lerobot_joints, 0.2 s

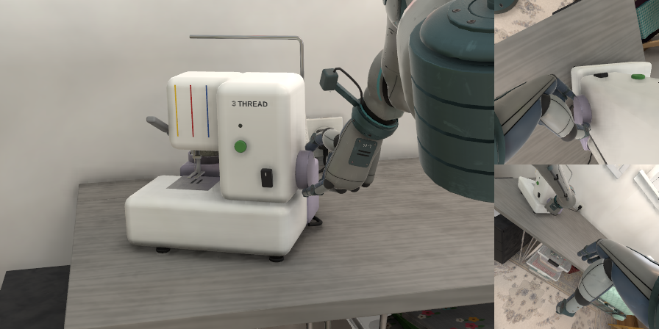R joints 152 5 52 102 -41 -38 47, 470 136 293, 0 0 -100, 78 62 0, 93, tips 15 -10 122, 21 103 119, 4 105 123, -13 105 119, -28 101 98. L joints 109 24 -7 48 -33 -51 -114, 651 607 123, 50 81 -30, 41 9 91, 28, tips 15 -15 122, 15 -82 123, 7 -33 70, -8 -28 64, -17 -31 56. Torso joints 733. Camera -373 117 435, 83 49 -26, 50 -87 -3
{"right_j1.pos": 151.7, "right_j2.pos": 4.6, "right_j3.pos": 51.8, "right_j4.pos": 102.1, "right_j5.pos": -41.2, "right_j6.pos": -37.7, "right_j7.pos": 47.0, "right_grip.pos": 100, "right_thumb_x.pos": 14.8, "right_thumb_y.pos": -9.7, "right_thumb_z.pos": 122.0, "right_index_x.pos": 21.3, "right_index_y.pos": 103.4, "right_index_z.pos": 119.1, "right_middle_x.pos": 3.9, "right_middle_y.pos": 105.1, "right_middle_z.pos": 122.9, "right_ring_x.pos": -12.6, "right_ring_y.pos": 105.4, "right_ring_z.pos": 119.5, "right_little_x.pos": -28.4, "right_little_y.pos": 101.5, "right_little_z.pos": 98.4, "left_j1.pos": 109.4, "left_j2.pos": 23.6, "left_j3.pos": -6.7, "left_j4.pos": 47.8, "left_j5.pos": -32.5, "left_j6.pos": -50.7, "left_j7.pos": -114.1, "left_grip.pos": 30, "left_thumb_x.pos": 15.3, "left_thumb_y.pos": -14.5, "left_thumb_z.pos": 121.9, "left_index_x.pos": 14.5, "left_index_y.pos": -82.3, "left_index_z.pos": 122.7, "left_middle_x.pos": 6.7, "left_middle_y.pos": -32.7, "left_middle_z.pos": 70.0, "left_ring_x.pos": -7.9, "left_ring_y.pos": -28.4, "left_ring_z.pos": 64.3, "left_little_x.pos": -17.1, "left_little_y.pos": -31.1, "left_little_z.pos": 56.4, "t1.pos": 733.0}

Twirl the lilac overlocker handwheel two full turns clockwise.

{"right_j1.pos": 151.8, "right_j2.pos": 4.7, "right_j3.pos": 51.8, "right_j4.pos": 102.3, "right_j5.pos": -41.3, "right_j6.pos": -37.6, "right_j7.pos": 47.1, "right_grip.pos": 100, "right_thumb_x.pos": 14.8, "right_thumb_y.pos": -9.7, "right_thumb_z.pos": 122.0, "right_index_x.pos": 21.3, "right_index_y.pos": 103.4, "right_index_z.pos": 119.1, "right_middle_x.pos": 3.9, "right_middle_y.pos": 105.1, "right_middle_z.pos": 122.9, "right_ring_x.pos": -12.6, "right_ring_y.pos": 105.3, "right_ring_z.pos": 119.5, "right_little_x.pos": -28.4, "right_little_y.pos": 101.5, "right_little_z.pos": 98.4, "left_j1.pos": 109.8, "left_j2.pos": 23.4, "left_j3.pos": -7.1, "left_j4.pos": 48.0, "left_j5.pos": -32.8, "left_j6.pos": -50.5, "left_j7.pos": -113.8, "left_grip.pos": 14, "left_thumb_x.pos": 15.8, "left_thumb_y.pos": -26.0, "left_thumb_z.pos": 119.9, "left_index_x.pos": 16.2, "left_index_y.pos": -63.1, "left_index_z.pos": 121.3, "left_middle_x.pos": 6.7, "left_middle_y.pos": -32.4, "left_middle_z.pos": 70.3, "left_ring_x.pos": -8.1, "left_ring_y.pos": -28.5, "left_ring_z.pos": 62.8, "left_little_x.pos": -16.6, "left_little_y.pos": -31.2, "left_little_z.pos": 57.1, "t1.pos": 733.3}
